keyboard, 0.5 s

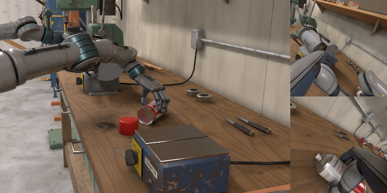R 43 367 1188, 5 100 -6, 91 -7 -41, 60, tips 16 9 123, 21 84 123, 4 84 123, -13 84 120, -28 81 106. L -222 157 1278, 87 45 -18, -20 0 -98, 93, tips 15 10 122, 21 -103 119, 4 -105 123, -13 -106 119, -28 -101 98. Camera 1285, 0 26 97, 100 -1 0

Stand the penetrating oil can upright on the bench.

R> a2 r38 w12 i11 l5 x15 thumb 0 2 -2 index 0 -5 -2 middle 0 -5 -1 ring 1 -1 -1 little 0 -4 1
